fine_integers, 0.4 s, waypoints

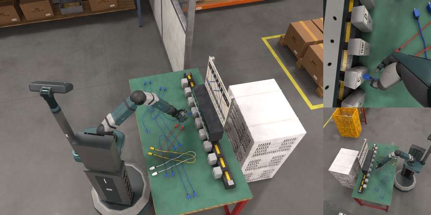R 451 -527 73, 80 -44 -42, -53 -16 -83, 14, tips 15 27 124, 15 68 125, 6 44 72. Base. Camera -848 -568 1874, 59 11 -80, 16 -99 -2
45122,-52734,7343,-16056,17628,-14451,1403,1526,2687,12419,1511,6779,12535,623,4401,7171,0,0,0

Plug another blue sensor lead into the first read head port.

43945,-51554,9002,-16071,17635,-14404,1382,1526,2599,12486,1540,6806,12551,623,4401,7371,61,0,0
